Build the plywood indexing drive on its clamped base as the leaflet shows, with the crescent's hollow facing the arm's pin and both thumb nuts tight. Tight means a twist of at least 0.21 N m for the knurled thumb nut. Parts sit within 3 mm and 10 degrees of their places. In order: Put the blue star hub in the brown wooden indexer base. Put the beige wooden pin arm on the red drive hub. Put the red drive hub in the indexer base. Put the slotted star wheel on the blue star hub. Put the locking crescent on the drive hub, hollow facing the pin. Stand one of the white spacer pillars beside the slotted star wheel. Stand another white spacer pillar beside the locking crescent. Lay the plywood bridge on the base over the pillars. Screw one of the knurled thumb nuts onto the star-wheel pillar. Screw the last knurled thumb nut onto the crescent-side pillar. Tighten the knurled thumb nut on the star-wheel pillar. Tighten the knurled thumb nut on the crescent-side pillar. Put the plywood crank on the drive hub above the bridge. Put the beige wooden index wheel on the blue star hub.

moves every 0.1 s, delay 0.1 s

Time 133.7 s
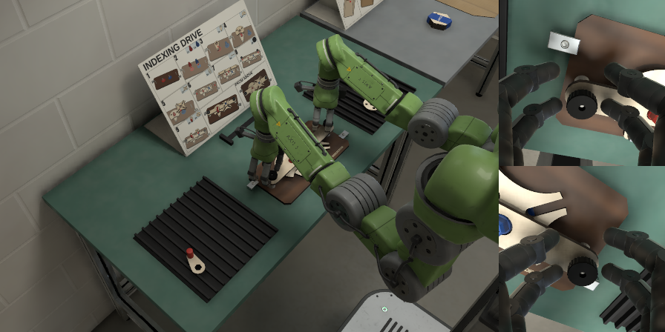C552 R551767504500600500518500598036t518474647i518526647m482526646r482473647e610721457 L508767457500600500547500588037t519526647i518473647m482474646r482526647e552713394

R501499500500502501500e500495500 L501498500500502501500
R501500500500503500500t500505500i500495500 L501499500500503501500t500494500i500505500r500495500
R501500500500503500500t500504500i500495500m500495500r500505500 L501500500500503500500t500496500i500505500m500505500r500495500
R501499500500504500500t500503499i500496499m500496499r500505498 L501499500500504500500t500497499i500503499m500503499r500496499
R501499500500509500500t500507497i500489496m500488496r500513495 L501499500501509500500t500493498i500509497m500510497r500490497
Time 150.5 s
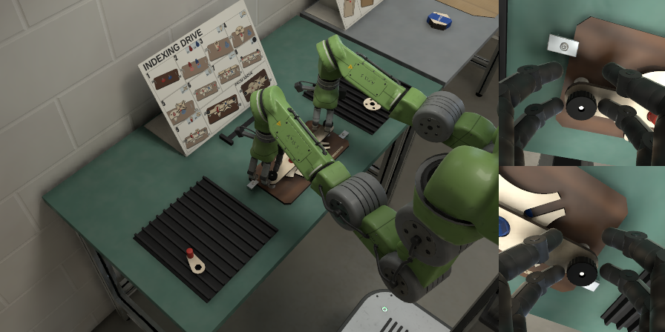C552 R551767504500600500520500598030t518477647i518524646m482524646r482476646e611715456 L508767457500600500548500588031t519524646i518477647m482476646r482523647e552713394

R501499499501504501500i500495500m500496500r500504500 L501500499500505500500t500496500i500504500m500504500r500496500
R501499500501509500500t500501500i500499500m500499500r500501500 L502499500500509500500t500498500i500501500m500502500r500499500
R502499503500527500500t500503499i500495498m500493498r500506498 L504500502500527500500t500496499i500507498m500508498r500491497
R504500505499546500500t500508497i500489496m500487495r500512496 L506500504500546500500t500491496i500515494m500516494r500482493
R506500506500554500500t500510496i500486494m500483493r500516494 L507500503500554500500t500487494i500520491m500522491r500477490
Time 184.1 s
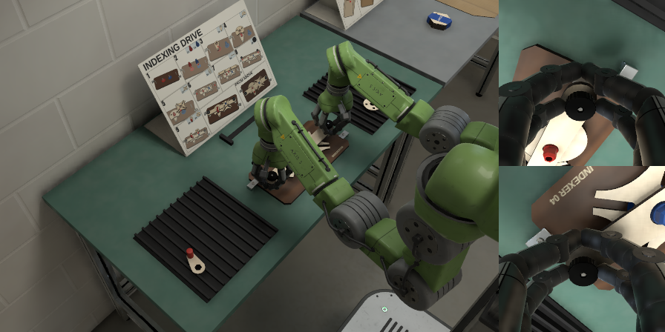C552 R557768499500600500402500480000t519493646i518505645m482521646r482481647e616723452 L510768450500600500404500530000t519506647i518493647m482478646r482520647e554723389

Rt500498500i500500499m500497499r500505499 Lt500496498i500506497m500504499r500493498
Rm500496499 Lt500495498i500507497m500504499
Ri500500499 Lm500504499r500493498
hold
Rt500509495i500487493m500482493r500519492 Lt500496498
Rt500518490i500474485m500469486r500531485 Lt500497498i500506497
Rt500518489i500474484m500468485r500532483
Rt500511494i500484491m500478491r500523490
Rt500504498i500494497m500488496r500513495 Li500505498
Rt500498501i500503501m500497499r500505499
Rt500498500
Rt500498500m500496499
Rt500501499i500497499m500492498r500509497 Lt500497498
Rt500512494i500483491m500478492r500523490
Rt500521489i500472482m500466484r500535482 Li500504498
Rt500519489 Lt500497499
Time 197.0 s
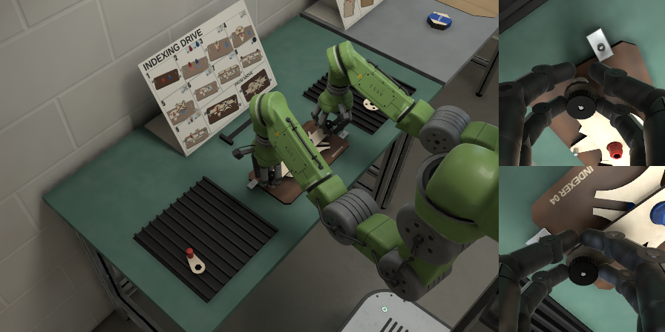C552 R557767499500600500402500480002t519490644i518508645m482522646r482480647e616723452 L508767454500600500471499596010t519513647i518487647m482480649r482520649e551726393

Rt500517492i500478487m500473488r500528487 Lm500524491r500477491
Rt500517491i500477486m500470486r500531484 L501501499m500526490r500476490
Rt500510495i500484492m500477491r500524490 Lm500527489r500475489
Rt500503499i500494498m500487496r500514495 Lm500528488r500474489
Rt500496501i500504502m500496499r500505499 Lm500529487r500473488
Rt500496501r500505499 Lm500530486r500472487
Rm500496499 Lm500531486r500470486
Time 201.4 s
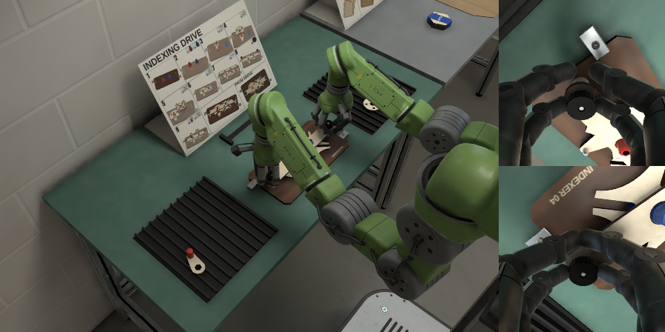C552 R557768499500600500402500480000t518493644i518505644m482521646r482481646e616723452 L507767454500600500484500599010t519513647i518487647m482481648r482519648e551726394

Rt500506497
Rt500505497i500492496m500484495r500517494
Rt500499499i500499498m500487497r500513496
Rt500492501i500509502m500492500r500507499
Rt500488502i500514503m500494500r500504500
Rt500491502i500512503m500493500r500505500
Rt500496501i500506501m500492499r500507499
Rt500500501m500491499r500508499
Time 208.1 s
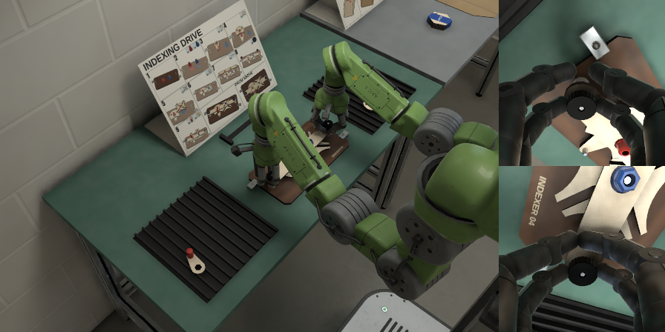C552 R554767499500600501405500531000t518490643i518505641m482520648r482480647e613726453 L507767454500600500483500599010t519513647i518487647m482481648r482519648e551726394

Rt501500500i500500499m500482494r500517494
Rt500514493i500481490m500469485r500530486
R501500500500502500500t500522488i500470482m500459476r500541477 L501499500500503500500
R500499500500506500500t500517492i500477487m500459477r500540478 L501499500500507500500
R500499500500509500500t500510495i500486492m500463480r500536481 L501499501500509500500
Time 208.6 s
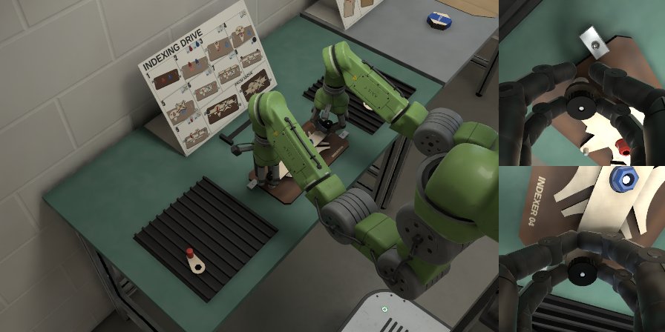C552 R554768499500600501406500533000t518492641i518502639m482519647r482481647e613726453 L507767454500600500486500599010t519513647i518487647m482481648r482519648e551726394

R500499500500510500500t500503499i500495498m500472488r500528488 L501499501500510500500
R500499500500510500500t500496501i500504502m500481493r500518493 L501499501500511500500
R500499500500510500500t500490504i500513506m500491498r500509498 L501499501500511500500
R500499501500510501500i500512505m500490497 L501499501500510501500
R500499501501510501500t500499501i500503501m500484495r500515495 L501499501501510501500
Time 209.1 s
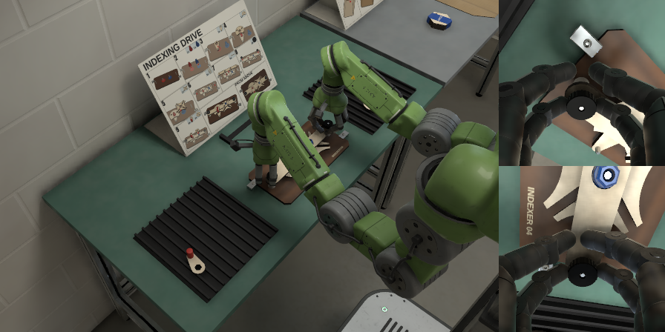C552 R553767499500600500413500549008t518486644i518510644m482521648r482480648e612726454 L507767455501600500503500600010t519513647i518487647m482481648r482519648e550727395

R501500501501508500500t500513494i500484492m500471487r500529487 L501499501501508500500
Rt500522489i500471483m500459477r500540478 L501499500500505500500
Rr500540478
Rt500510495i500486492m500463480r500536481
Rt500503499i500495498m500472488r500527488
Rt500496501i500504502m500481493r500517493
Rt500490503i500513505m500490497r500508497
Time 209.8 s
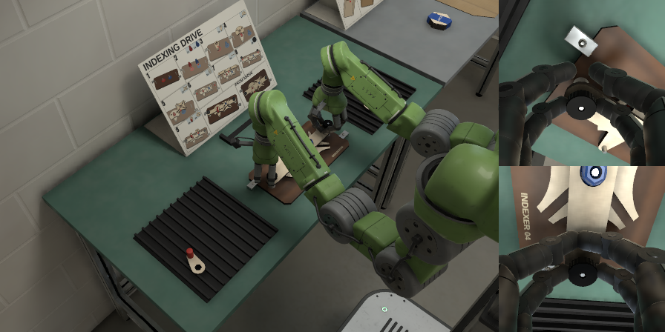C552 R553767499500600501417499556000t518492642i518503640m482520647r482481647e612727454 L507767455500600500511500599010t519513647i518487647m482481648r482519648e550727395

Rt500490503i500513505m500491497r500507498 Lt500505500i500494500m500536479r500464479
Rt500489503i500514504m500497498r500502499 Lt500511500i500489500m500530482r500470482
Rt500489502i500515502m500504499r500495499 Lt500514500i500486500m500524484r500476484
Rt500489501i500514501m500507499r500493499 Lm500522486r500478486
Rt500493501i500509501m500507500r500492500 Lm500521488r500479488
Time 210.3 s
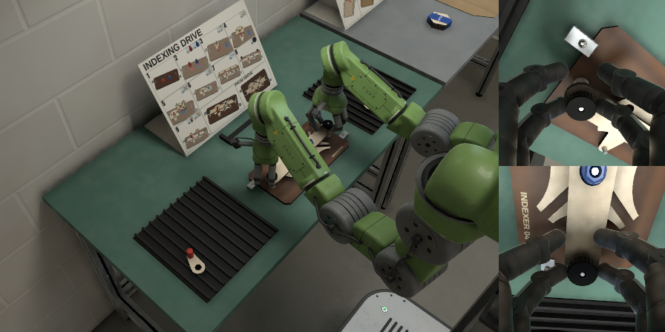C552 R553767499500600501418499557027t518477646i518520646m482522647r482479647e612727454 L507768455500600500511500599029t519523647i518478647m482480646r482520646e550728395

Rt500497500r500495500 Lm500519490r500481490
Rm500502500r500498500 Lm500518491r500482491
Rt500501500 Lm500517492r500484492
Lm500516493r500485493
R501499499i500499500 Lm500514494r500486494
Lm500513494r500487494
Lm500512495r500489495
Lm500511496r500490496
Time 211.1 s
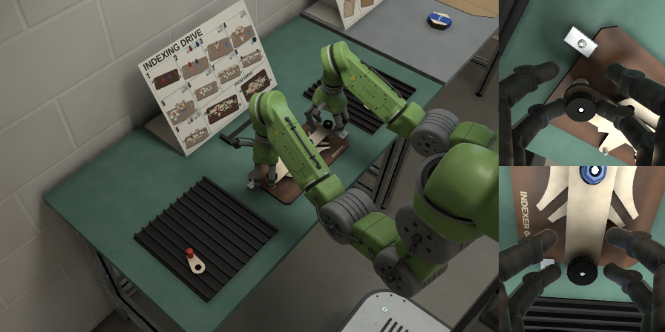C552 R553768499500600501418499557040t518472646i518528647m482528647r482472647e612727454 L507768455500600501512500599039t519528647i518472647m482479644r482520644e551728395

L501499499500500500500m500510497r500492497
Lm500508497r500493497
Lm500507498r500494498
Lm500506498r500496498
L501499499500500500500m500504499r500497499
Lm500503499r500498500
Lm500502500r500499501
Lm500501500r500500501
Lt500502500i500498500m500498501r500503501
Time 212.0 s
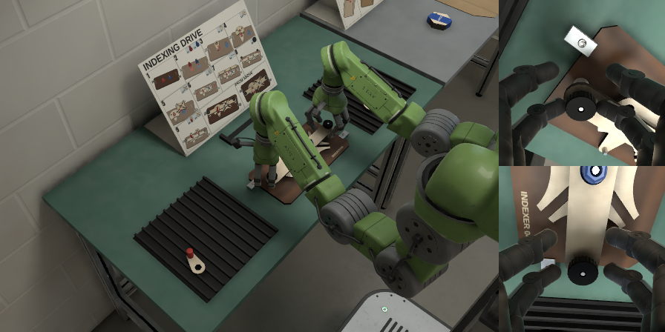C552 R553767499500600501418499557040t518472646i518528647m482528647r482472647e612727454 L508768455499600501511499599039t519528647i518472647m482478645r482522645e551728395

Lt500507500i500493500m500491501r500510501
Li500493500m500489501r500512501
Lm500489501r500510501
hold
hold
hold
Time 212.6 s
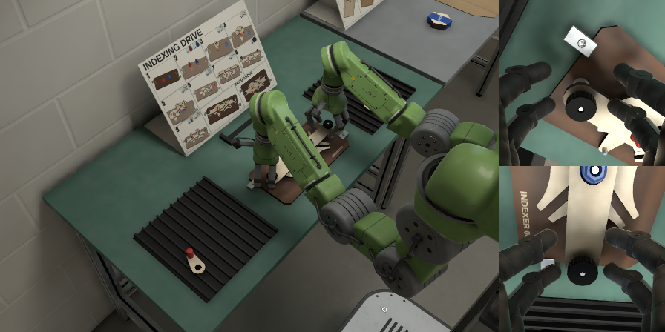C552 R553768499500600501418499557040t518472646i518528647m482528647r482472647e612727454 L508768455499600500511500599053t519534647i518466647m482466647r482534647e551728395

hold
R501484499t500494500i500506500m500506500r500494500 L500483499500500499500t500495500i500505500m500505500r500495500
R504469502 L499468498501497500500
R518468514 L495469492502480502500t500495500i500505500m500505500r500495500
R535476526499500500500 L491478484504462504500t500497499i500505499m500505499r500495499
R544486534e508491507 L489486482505454504500t500492498i500511497m500511497r500488497e506492484
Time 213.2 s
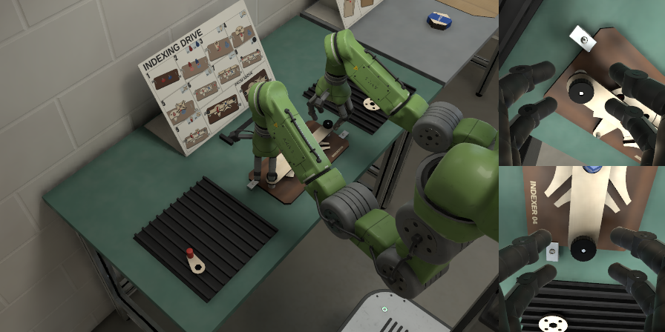C552 R556758502500600501417499556051t518466646i518533647m482533647r482467647e613721455 L506758454498600502499498600044t519530647i518470647m482470647r482530647e550722394

R547494537 L489493482506453504500t500499500i500501500m500501500r500499500
R547500538 L488497483508453504500t500502501r500503501
R546503537500500499500 L488498483509453503500
R543506534 L488498481510453502500
R538511530 L489498481511454501500i500499500
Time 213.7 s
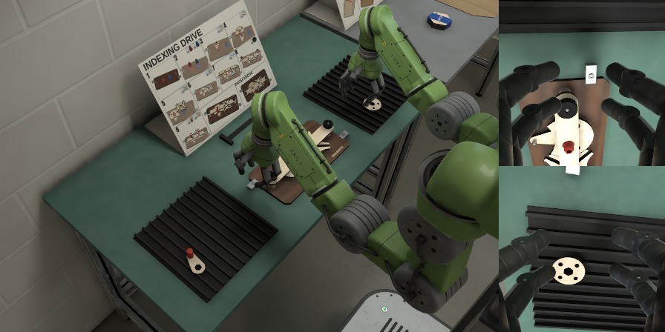C552 R581755522499600500417500556052t518466646i518534647m482534647r482466647e622718462 L499754445486599509422483560040t519528647i518473646m482473646r482528647e554721384

R529514522 L489498481512454501500e507508486
R519515514e503507505 L488498482514454500500e506510487
R509510506e504492499 L488499482515455499500e505512488
Re502489498 L488498482515455498500e504510489
L488500481515455497500
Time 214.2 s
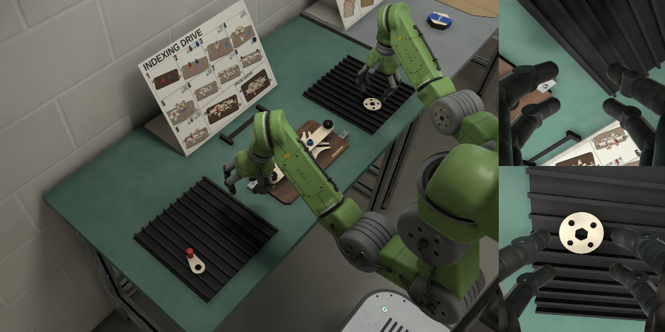C552 R595762533500600499417500556052t518466646i518534647m482534647r482466647e626720466 L492753436475595516406479474041t519529647i518472646m482472646r482528647e558726376

L488500482515456495500e503503492
L488499482515456493500e499502495
L488499482514456492500e496500496
L488499483512456490500e493499499
L488500483512455489500e489497501
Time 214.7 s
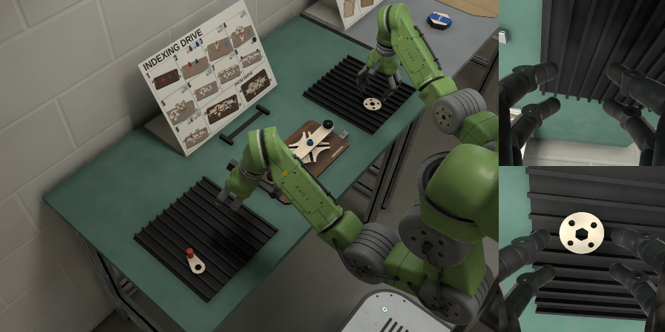C552 R595762533500600500417500556052t518466646i518534647m482534647r482466647e627719465 L485753426470594519458504409041t519529647i518472646m482472646r482528647e559727372

L487501482511455488500e487496502
Re500501501 L487501482509454487500e486491502
L487501483507454487500e484490503
L487501483506454488500
L487501482505454489500e483491502
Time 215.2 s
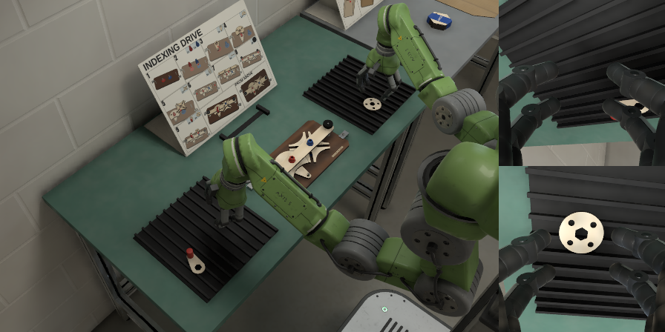C552 R595762533500600500417500556052t518466646i518534647m482534647r482466647e626719465 L478754417479597513544522413041t519529647i518472646m482472646r482528647e552724372

L488501483504454489500
L488501483503453490500e483487502
L487501482502453491500
L487502482501453491500
L487502482500453492500
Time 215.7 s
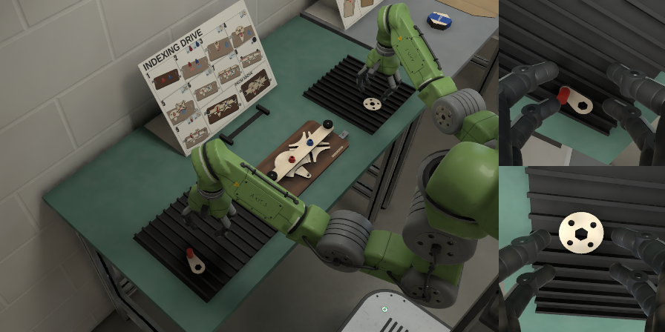C552 R595762533500600500417500556052t518466646i518534647m482534647r482466647e627719465 L471755408491599506598510482041t519529647i518472646m482472646r482528647e543717373

L486505480498455493500e482489500
L485508480498461495500
L486512481498476497500
L489514484499491499500
L495510490
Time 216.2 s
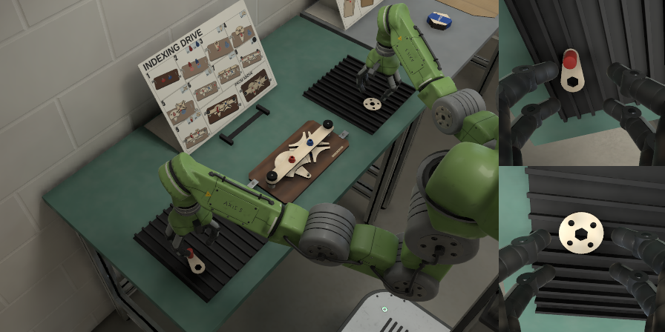C552 R594762533500600500417500556052t518466646i518534647m482534647r482466647e627719465 L463759397502600500585499552041t519529647i518472646m482472646r482528647e534710372

hold
hold
hold
hold
hold
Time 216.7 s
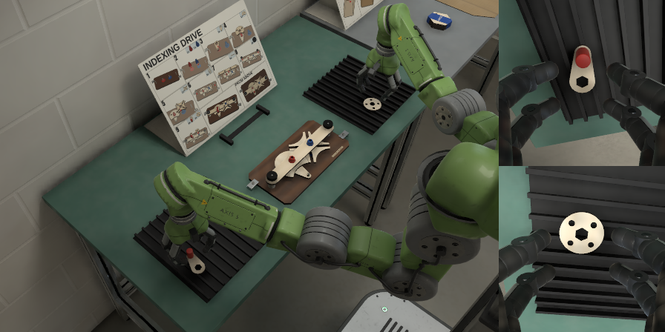C552 R595762533500600500417500556052t518466646i518534647m482534647r482466647e627719465 L461762395501600500585499553041t519529647i518472646m482472646r482528647e533712372

R501506500 L501506499
R502514500 L502514499500500501500e501513500
R502521500 L502521499500499501500
R501525499 L502523499
R500520500 L501519499
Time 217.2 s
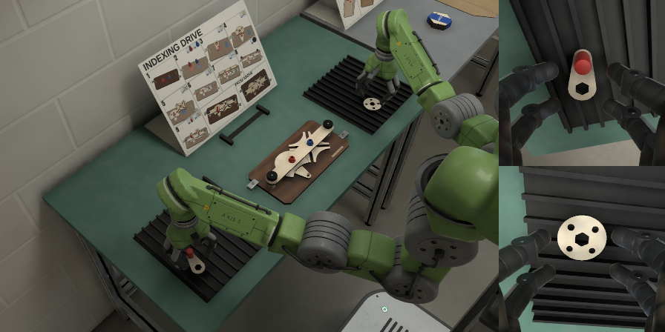C552 R595768533500600500417500556052t518466646i518534647m482534647r482466647e627724465 L462768395501600500584499554041t519529647i518472646m482472646r482528647e534716371

R501515499 L502515499
R501506499 L501507499
hold
hold
hold
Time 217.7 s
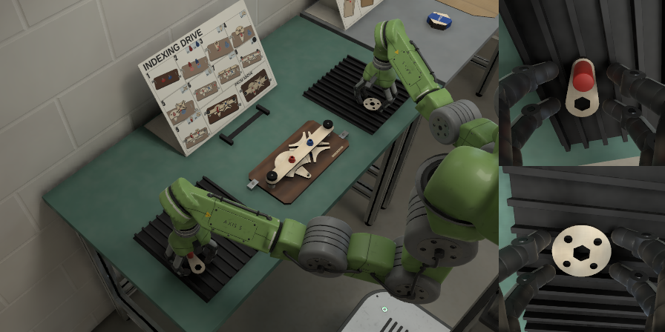C552 R595774533500600500417500556052t518466646i518534647m482534647r482466647e627728464 L462774395501600500584500554041t519529647i518472646m482472646r482528647e535720371

hold
L501500500
hold
L502499500
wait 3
R501500500t500505500i500494500m500494500r500506500 Lt500494500i500505500m500505500r500494500
Rt500511500i500489500m500489500r500511500 Lt500489500i500511500m500511500r500489500
Rt500512500i500488500m500488500r500512500 Lt500488500i500512500m500512500r500488500
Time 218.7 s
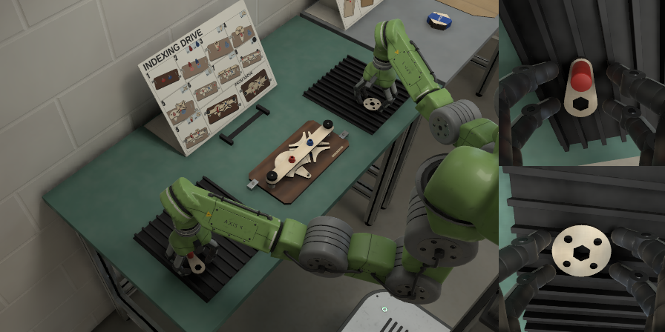C552 R595774533500600500417500556050t518467646i518533647m482533647r482467647e627728465 L462774395500600500584500554039t519527647i518473646m482473646r482528647e535720371

Rt500511500i500489500m500489500r500511500 Lt500498499i500503499m500503499r500497499
R501501499t500503499i500493498m500493498r500507498 L501500499t500497498i500505498m500507497r500492497
Rt500506498i500488496m500489496r500511496
R501504499i500487496m500487496r500513496 L500502499t500494499i500507499m500509498r500490498
Rt500508498i500486496m500486496r500514496 Lt500495499i500506499m500509498r500491498
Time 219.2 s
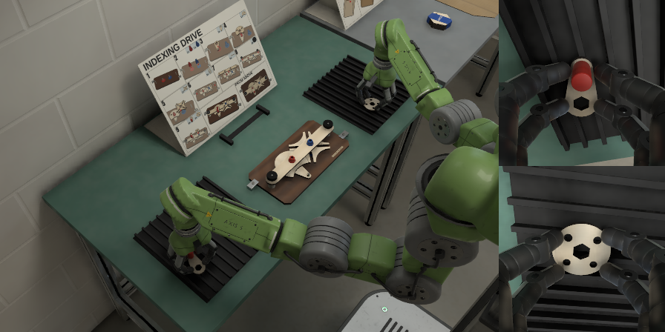C552 R595774533500600500417500556031t518477646i518524647m482524647r482475647e627728465 L462774395500600500584500554018t519517645i518484645m482481645r482519646e535720371

R501504499t500509497i500485495m500485495r500516495 L501503500t500495499i500507498m500510498r500489497
Rt500510497i500483495m500483495r500517495 L501504500i500507497m500511496r500488496
R501505499i500482494m500482494r500519494 Lt500495498i500508497m500512496r500486496
Rt500511496i500480493m500481493r500520493 Lt500494498i500509496m500514495r500485495
Rt500512496i500479493m500479493r500521493 Li500511496m500515495r500484495
R501504499t500513495i500478492m500478492r500523492 Lt500493497i500512495m500516494r500482494
Rt500514495i500476491m500477491r500524491 Lt500492496i500513494m500518493r500481493
Rt500515495i500475491m500476491r500525491 Lt500491496i500514494m500519493r500480492
Rt500516494i500474490m500474490r500526490 Lt500490496i500515493m500520492r500478491
Rt500517493i500473489m500473489r500528489 Li500516493m500521492r500477491
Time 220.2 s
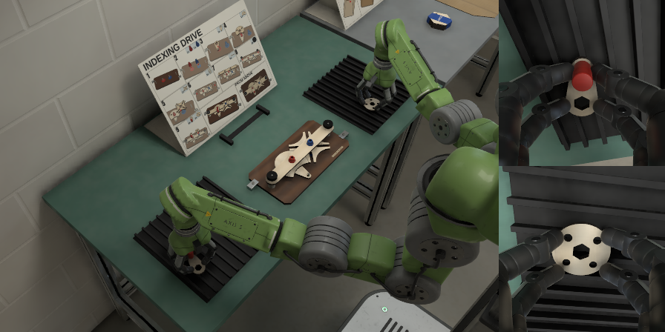C552 R595774533500600500417500556031t519477646i518524647m482524647r482475647e627728465 L462774395501600500584500554011t519513645i518486645m482482646r482519646e535719371

R501502499t500518493i500471488m500472488r500529488 Lt500489495i500518492m500523491r500476490
R501490499t500519493i500470488m500471488r500530488 Lt500488494i500519491m500524489r500475489
R499474498i500469487m500470487r500531487 Lt500487494i500520491m500525489r500474489
R492461492t499520492i500469486m500469487r500532487 Lt500486494i500521490m500526488r500472488
R482459483 Lt500486493i500522489m500527487r500471487
R470470473
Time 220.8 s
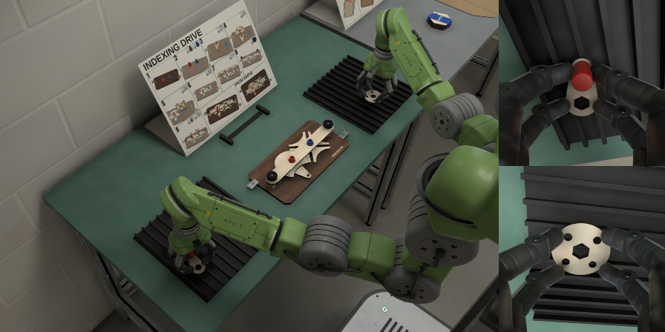C552 R593762531500600500417500556031t519478646i518524647m482524647r482475647e626723465 L462774395501600499584500554010t519513645i518487645m482482646r482519646e535719371

R461484466
R457493463
R457496463e486497489
R457499463e485498489
R457500462
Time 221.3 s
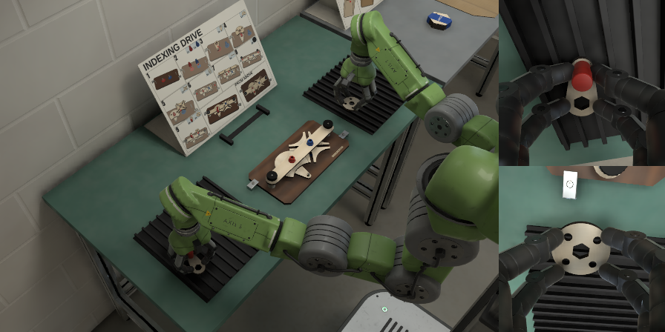C552 R571755513501600501417500556031t519478646i518524647m482524647r482475647e620718458 L462774395501600499584500554010t519513644i518487645m482482646r482519646e535719371

R457502462
R458503463500499501500
R461506466e483499492 Le501504499
R464508469e483497492
R473510475e487503495
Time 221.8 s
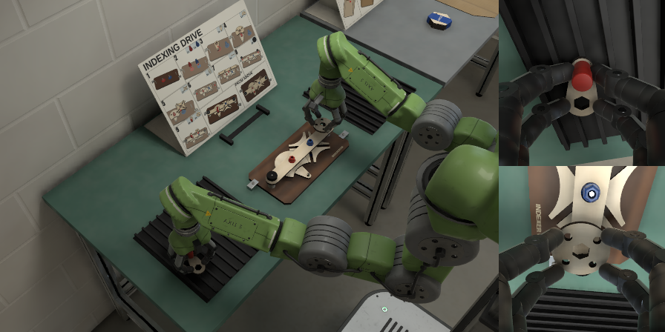C552 R548758493501600501417500556031t519478646i518524647m482524647r482475647e610719453 L462774395501600499584500554010t519513644i518487645m482482646r482519646e535719371

R482511483e492506497
R491507492e496504499
R497502498e499502500
Re500502501
hold
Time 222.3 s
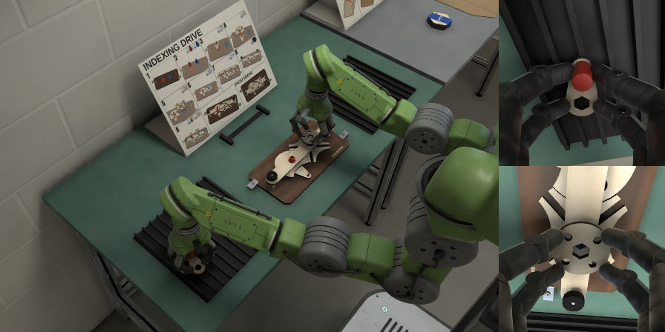C552 R541761487500600501417500556031t519478646i518524647m482524647r482475647e606720451 L462774395501600500584500554010t519513645i518487645m482482646r482519646e535720371

hold
hold
R501502499500499500500
R501504499500498500500
R501505499
R501504500
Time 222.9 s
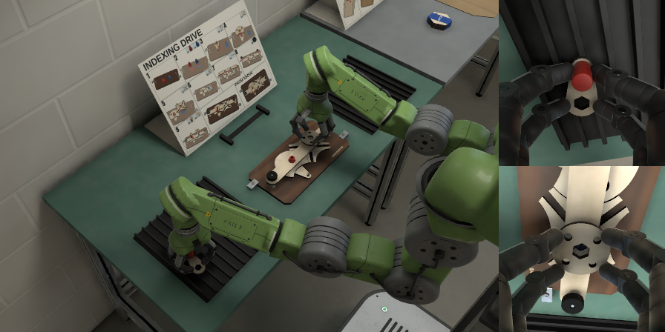C552 R541763487500600500416500554031t519478646i518524647m482524647r482475647e606721451 L462774395501600500584500554010t519513645i518487645m482482646r482519646e534720371

R501504500
R500505499
R500505499
R500504500
R501504500
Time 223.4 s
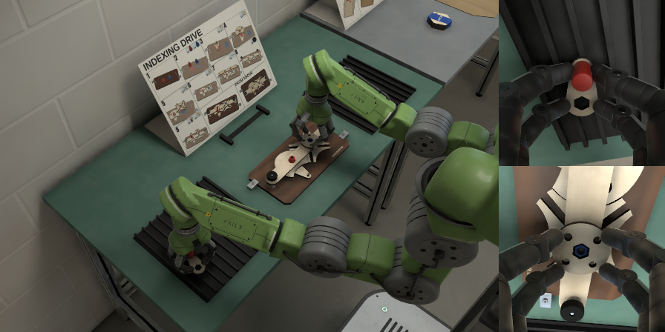C552 R541765487500600500416500554031t519478646i518524647m482524647r482475647e606722451 L462774395501600500584500554010t519513645i518487645m482482646r482519646e534720371

R501504500
R501503499
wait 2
R500500500
Ri500469487m500470487r500531487
Rt499513495i500477491m500478491r500523491
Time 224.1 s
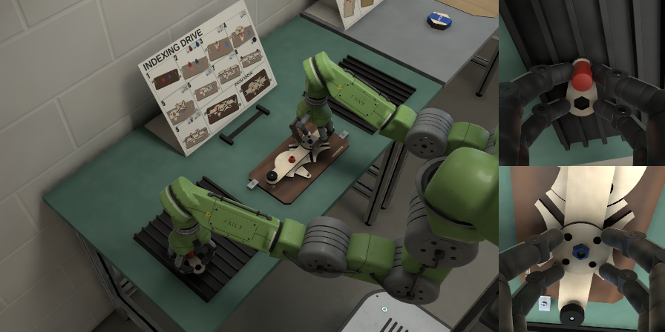C552 R541767487500600500416500554031t519478646i518524647m482524647r482475647e606724451 L462774395501600500584500554010t519513645i518487645m482482646r482519646e534720371

Rt499501499i500493497m500494497r500507497
Rt499493501i500505500m500506500r500496500
Rt499491501i500507500m500508500r500494500
Rt499491500i500509500m500510500r500494500
Rt500496500i500505500m500505500r500496500
Rm500501500r500499500
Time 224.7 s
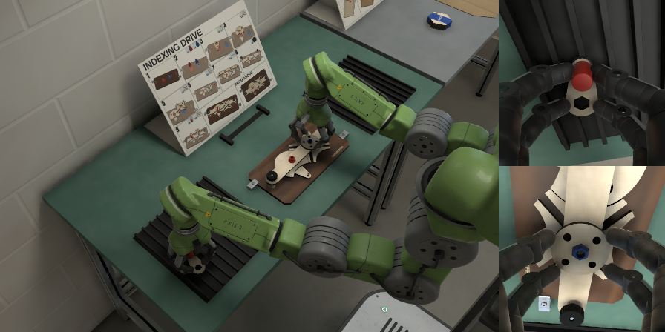C552 R541767487500600500416500554045t518469647i518530647m482530647r482470647e606724451 L462774395501600500584500554010t519513645i518487645m482482646r482519646e534720371

Rt500501500i500499500
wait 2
R501484500 L501489499
R502468502501501500500 L503474501501502500500
R512461512505505502500 L509462508501510501500t500486494m500528487r500471486
R524461524508509505500 L519461517500522501500
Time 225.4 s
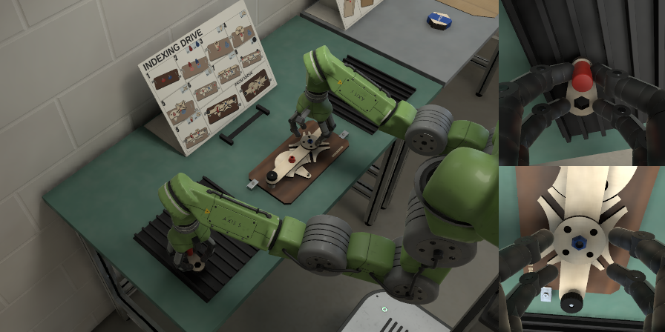C552 R541760488500600501416499555046t518469646i518531646m482531646r482469647e606720451 L462769395501600500585499553010t519513644i518487645m482482646r482518646e535718371

R533468534510512508500 L528469527500534500500
R538477541512514509500 L534481535500541499500
R539481544512515509500 L536491538500545499500
R538483543511514509500 L536495538500546500500
R536485540509512509500 L536497538500546500500
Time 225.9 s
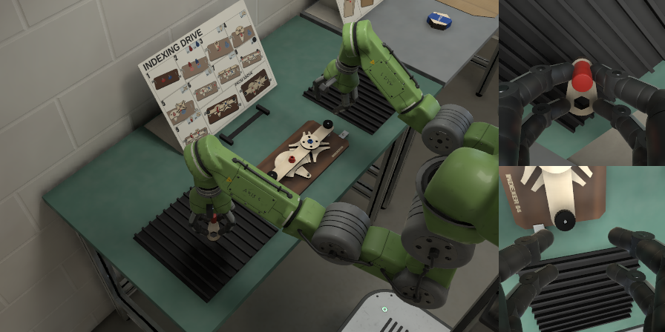C552 R557744507488597522432476570046t518469646i518531646m482531646r482469647e617721451 L476755410500600500600500493010t519513645i518487645m482482646r482518646e543713375

R533486536508511508500 L535497537500546499500
R526488529507509506500 L536498537500546499500
R519492521505506505500 L536499537500546500500
R511496511503503503500 L536501536500545500500
L535502536500545499500
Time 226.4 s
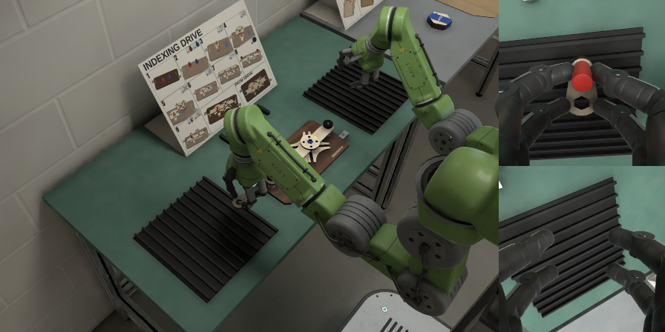C552 R572737525480591537450458576046t518469646i518531646m482531646r482469647e624727454 L496754430499600500559501419010t519513645i518487645m482482646r482518646e551716381

L535502536500545499500
L535503537500545500500
L535504537500545500500
L536504537500544500500e508499518
L535505535501541500500e509495517
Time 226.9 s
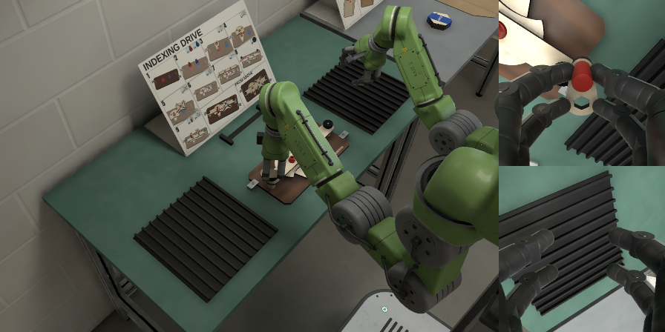C552 R573737526479590538451457576046t518469646i518531646m482531646r482469647e624727454 L515756451499600500476499403010t519513645i518487645m482482646r482518646e555719390

L532507532501535500500e508496517
L525510524501521500500e506500514
L517510517501508500500
L508506508
hold
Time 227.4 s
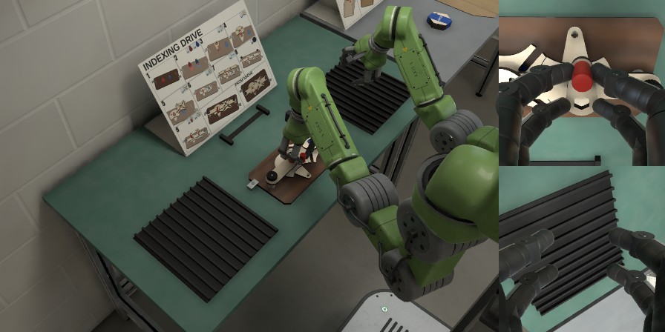C552 R573737526479590538451457576046t518469646i518531646m482531646r482469647e625727454 L530760467499600500431499427010t519513645i518487645m482482646r482518646e560717398

L500499498
hold
hold
hold
hold
hold
